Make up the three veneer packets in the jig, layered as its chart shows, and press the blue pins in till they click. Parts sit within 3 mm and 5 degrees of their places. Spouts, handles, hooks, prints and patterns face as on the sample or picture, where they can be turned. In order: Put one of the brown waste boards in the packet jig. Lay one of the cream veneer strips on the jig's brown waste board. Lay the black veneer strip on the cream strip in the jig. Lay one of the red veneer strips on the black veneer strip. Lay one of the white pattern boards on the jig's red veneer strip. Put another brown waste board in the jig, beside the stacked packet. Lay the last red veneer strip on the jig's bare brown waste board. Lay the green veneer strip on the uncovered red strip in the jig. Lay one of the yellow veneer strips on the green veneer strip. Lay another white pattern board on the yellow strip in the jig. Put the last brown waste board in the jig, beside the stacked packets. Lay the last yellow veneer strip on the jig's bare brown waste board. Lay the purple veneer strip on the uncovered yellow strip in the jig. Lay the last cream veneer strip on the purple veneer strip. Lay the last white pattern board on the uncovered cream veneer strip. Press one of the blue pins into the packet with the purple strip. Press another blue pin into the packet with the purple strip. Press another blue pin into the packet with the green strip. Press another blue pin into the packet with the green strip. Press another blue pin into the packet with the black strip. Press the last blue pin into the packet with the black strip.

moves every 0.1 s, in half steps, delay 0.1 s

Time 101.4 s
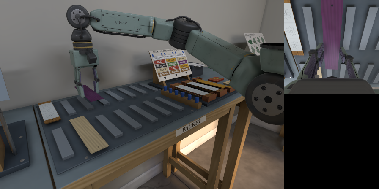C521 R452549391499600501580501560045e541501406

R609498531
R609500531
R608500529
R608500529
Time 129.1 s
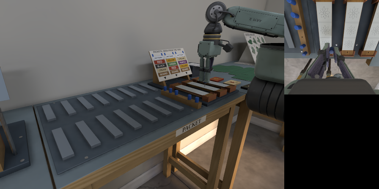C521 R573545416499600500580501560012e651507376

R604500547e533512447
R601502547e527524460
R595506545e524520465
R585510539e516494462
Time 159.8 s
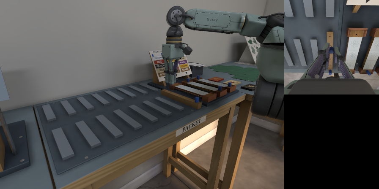C521 R533546418500600500580500561012e620500402

R540494574e515508494
R540504574
R533512564
R523516545
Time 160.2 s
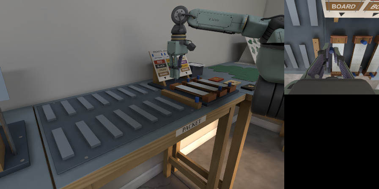C521 R540545433500600499580501561012e623502401

R512518526
R504512508
hold
hold
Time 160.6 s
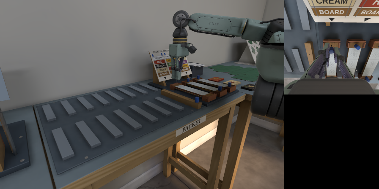C521 R543548438500600500580500561012e624504402

hold
R501504498
R501510498
R500514500
R500514500
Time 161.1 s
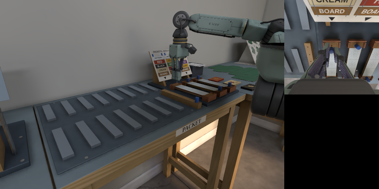C521 R543549437500600500580500561012e624505402

R500518500
R500520500
R500522500
R501524498500500500500
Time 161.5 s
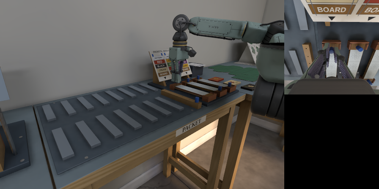C521 R543553437500600500580500561012e625507402

R501524498
R500526500
R500522500
hold
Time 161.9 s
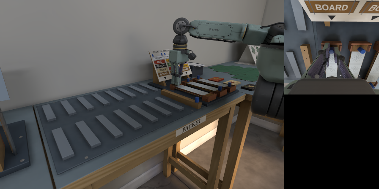C521 R543555437499600501580500561012e626508402

hold
R500508500
R498498499
R500496497
hold
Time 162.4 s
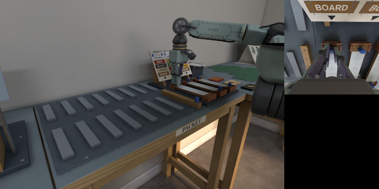C521 R543555438500600500580500560012e625507402

hold
R500498500498500499513
hold
R500498500500500500500
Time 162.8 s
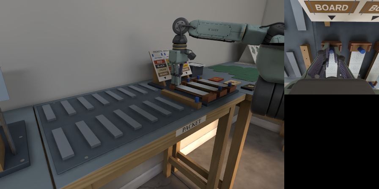C521 R543555437500600500580500561015e625507402

hold
hold
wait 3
R500484500
R501468496
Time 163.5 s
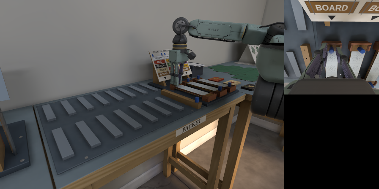C521 R543555437500600500580500561025e625507402

R505462475
R508472452
R513482428e529482472
R517490410e536484465
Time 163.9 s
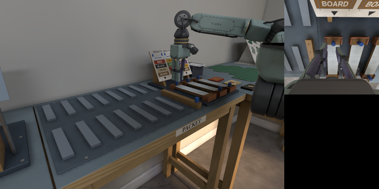C521 R544548432500600501580500561025e627504400

R519496402e538488464
R519498399
R518502396
R518504396
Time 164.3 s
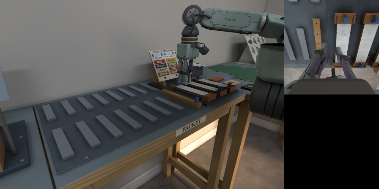C521 R547547413500600501580499561025e634501393

R518510406
R517514420e523498475
R512518442
R505518465
